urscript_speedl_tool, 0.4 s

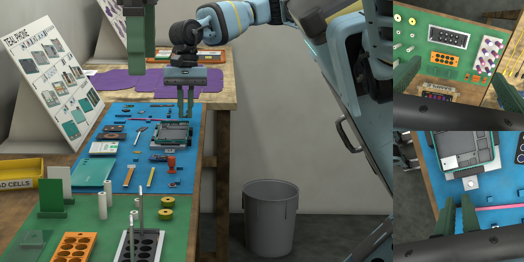R -31 450 1615, -1 97 -25, -100 0 4, 11. L -72 156 841, 0 100 0, -4 0 -100, 110. Base. Camera 477, 0 29 96, 100 0 0

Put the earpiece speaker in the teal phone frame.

speedl(in_tool([0.119, 0.041, 0.001, 0.00, 0.00, 0.00]), a=5) # right
rq_move(232) # right
speedl(in_tool([0.000, 0.000, 0.000, 0.00, 0.00, 0.00]), a=5) # left
rq_move(0) # left
set_base([0.000, 0.000, 0.000])
